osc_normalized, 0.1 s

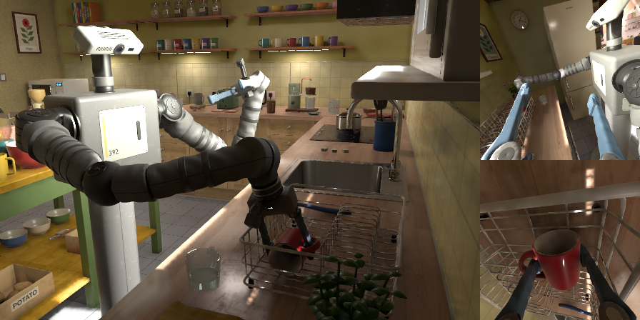R 732 -71 60, 19 29 -94, -94 -21 -26, 75. L 278 310 379, 10 -99 -7, -91 -6 -41, 124. Camera 1104 -815 492, -55 80 -25, 83 56 -1

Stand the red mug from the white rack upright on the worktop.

[0.000, 0.000, 0.044, 0.000, 0.000, 0.000, -0.06, 0.000, 0.000, 0.000, 0.000, 0.000, 0.000, -1.00]
